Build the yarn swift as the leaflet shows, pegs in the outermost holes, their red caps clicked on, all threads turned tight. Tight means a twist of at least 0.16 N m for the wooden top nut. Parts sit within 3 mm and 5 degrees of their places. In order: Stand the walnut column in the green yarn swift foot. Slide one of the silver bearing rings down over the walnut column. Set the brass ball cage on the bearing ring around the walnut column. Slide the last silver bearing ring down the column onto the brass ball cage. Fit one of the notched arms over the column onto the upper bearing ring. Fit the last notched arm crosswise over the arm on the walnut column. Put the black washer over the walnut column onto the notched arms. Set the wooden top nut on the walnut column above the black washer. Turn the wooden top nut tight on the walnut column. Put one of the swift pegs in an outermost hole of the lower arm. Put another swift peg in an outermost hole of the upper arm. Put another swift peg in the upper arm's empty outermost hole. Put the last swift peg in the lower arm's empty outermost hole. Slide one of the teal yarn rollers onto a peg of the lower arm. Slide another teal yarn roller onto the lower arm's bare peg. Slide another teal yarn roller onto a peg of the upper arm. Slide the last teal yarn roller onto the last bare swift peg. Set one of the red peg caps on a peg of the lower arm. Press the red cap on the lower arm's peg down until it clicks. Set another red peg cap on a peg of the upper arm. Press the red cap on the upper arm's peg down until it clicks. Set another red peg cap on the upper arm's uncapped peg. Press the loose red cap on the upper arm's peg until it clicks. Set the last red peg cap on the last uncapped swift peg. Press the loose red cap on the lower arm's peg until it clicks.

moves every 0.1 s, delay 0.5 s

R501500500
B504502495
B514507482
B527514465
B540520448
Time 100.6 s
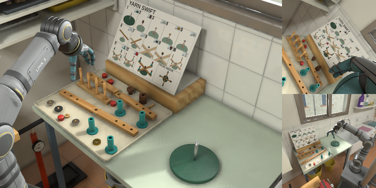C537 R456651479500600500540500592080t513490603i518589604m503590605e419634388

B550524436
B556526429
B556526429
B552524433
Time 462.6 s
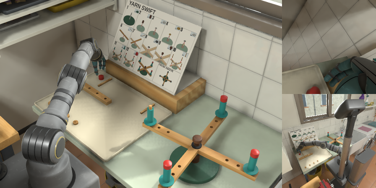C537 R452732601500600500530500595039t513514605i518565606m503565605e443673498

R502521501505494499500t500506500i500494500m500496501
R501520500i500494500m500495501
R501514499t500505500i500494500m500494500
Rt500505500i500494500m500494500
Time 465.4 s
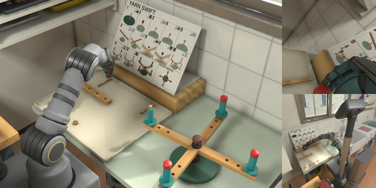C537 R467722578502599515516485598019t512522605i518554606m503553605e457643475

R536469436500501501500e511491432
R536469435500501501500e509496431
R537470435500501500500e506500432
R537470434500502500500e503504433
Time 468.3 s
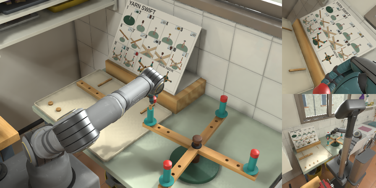C537 R512693499502599515522485596019t513522605i519554606m504553605e464642402

R498508499m500497499
R500509500
R500510500t502516496
R500511500
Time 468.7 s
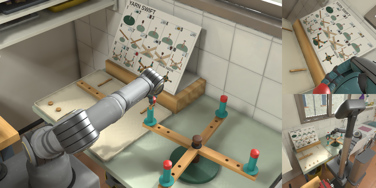C537 R511695498500599516522485596019t513522605i519554606m504553605e464643400

R500509500i500487496
Rm500496499
Rt501517495
hold
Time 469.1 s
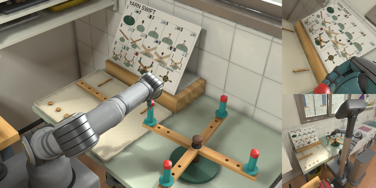C537 R510697497499599516522484596019t513522605i517554606m504553605e464643400

Ri499486495
Rm500496498
Rt501513497i499489497m500497499
Rt500505499i500497499m500499499
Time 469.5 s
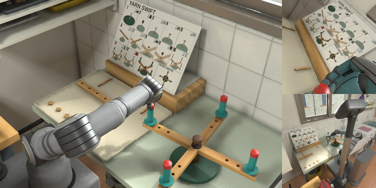C537 R510700497499599517522484596019t514522605i518554606m504553606e465644400

Rt500499500i500501500m500501500
Rt500499500i500502500m500502500
Rt500498500i500502500m500502500
Rt500498500i500502500m500503500
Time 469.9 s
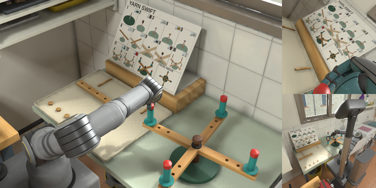C537 R510700497499599516522484596018t513522605i518554606m503552605e465644400

Rt500495500i500506500m500506500
Rt500494500i499508499m500508500
Rt500497500i499506499
Ri499502499
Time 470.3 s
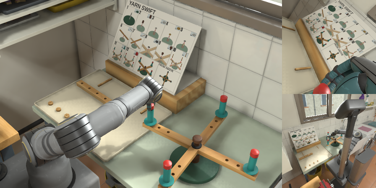C537 R510700497499599516522484596022t513520605i518556606m503554606e465644400

hold
Rt500501500
R501499501499500500500
R501497501495500500500
